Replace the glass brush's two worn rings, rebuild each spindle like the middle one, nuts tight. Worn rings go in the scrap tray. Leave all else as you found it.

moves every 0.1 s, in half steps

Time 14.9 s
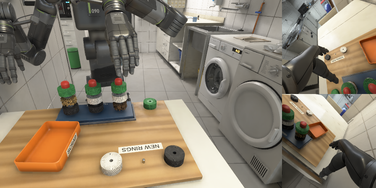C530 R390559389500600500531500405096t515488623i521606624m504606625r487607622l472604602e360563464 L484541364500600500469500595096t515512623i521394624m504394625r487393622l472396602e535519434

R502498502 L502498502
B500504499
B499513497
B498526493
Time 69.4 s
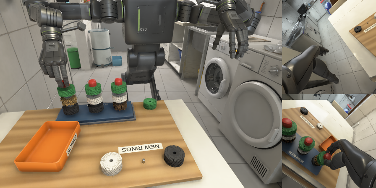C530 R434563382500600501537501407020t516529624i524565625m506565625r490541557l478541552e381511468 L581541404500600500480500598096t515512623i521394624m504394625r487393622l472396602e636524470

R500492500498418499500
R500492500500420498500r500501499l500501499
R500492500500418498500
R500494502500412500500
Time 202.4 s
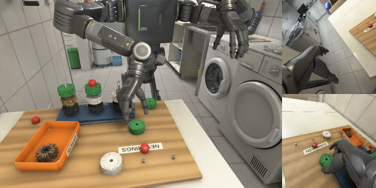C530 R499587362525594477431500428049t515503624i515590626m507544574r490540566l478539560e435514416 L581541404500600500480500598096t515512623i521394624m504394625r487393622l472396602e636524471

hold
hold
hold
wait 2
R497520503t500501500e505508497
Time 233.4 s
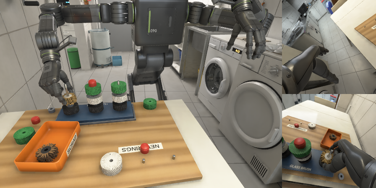C530 R434578381534594499497500400032t515514624i515579625m506543565r490540558l479540553e392516478 L595541402500600500480500598096t515512623i521394624m504394625r487393622l472396602e650525468

R502438499
R503412501e498504511
R501398497m500501499r500501499l500501499e499504504
R502394493e502500493
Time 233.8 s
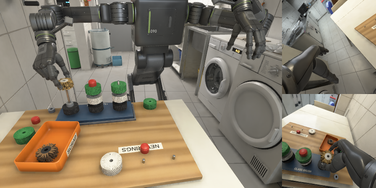C530 R434561381534594499497500400033t515514624i515579625m506544563r490541557l478541551e392517480 L595541403500600500480500598096t515512623i521394624m504394625r487393622l472396602e650525468

R502420474500516500500
R502466449500542500500m500501500r499502499l500501500
R503512427500562500500
R503538415500570500500
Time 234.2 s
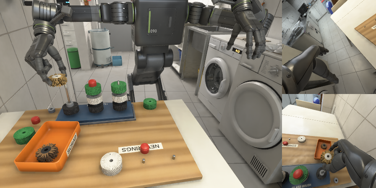C530 R434556369532594488465500406033t515514624i515579625m506545563r490543556l478542551e394515472 L595541403500600500480500598096t515512623i521394624m504394625r487393622l472396602e650525468

R502552413500572500500e529482404
R504556417498572501500e543482397
R503556427499562503500
R504570444499546503500
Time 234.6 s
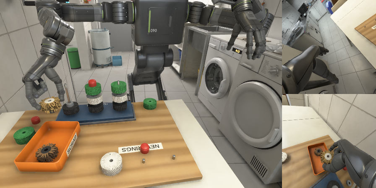C530 R434568352524594475426501432033t515514624i515579625m506545563r490543556l478542551e402512452 L595541402500600500480500598096t515512623i521394624m504394625r487393622l472396602e650525468

R501568464499528503500
R499554485
R499532498
R501512502
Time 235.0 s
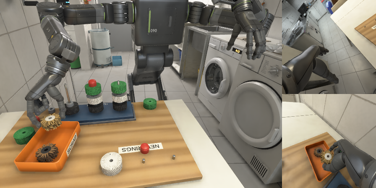C530 R434579348521594473421500438033t515514624i515579625m506545563r490543556l478542551e406515445 L595541402500600500480500598096t515512623i521394624m504394625r487393622l472396602e650525468

hold
R503498501
hold
hold
hold
